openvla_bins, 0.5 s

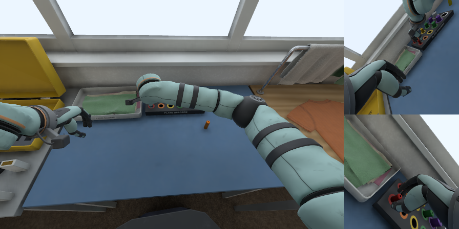R -96 -54 586, -4 57 82, -13 -82 56, 27, tips 13 20 105, 18 59 106, 3 59 106. L -260 44 386, -3 61 79, -4 79 -61, 20, tips 13 -23 105, 18 -55 105, 3 -56 105. Base. Head -8 38. Camera 490, 4 -61 -79

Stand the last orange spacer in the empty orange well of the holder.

160 121 99 128 126 125 90 128 127 128 128 128 128 128 128 128 128 128 128 128 128 128 65 128 128 128 128 128 128 128 128 128 128 128 128 128 128
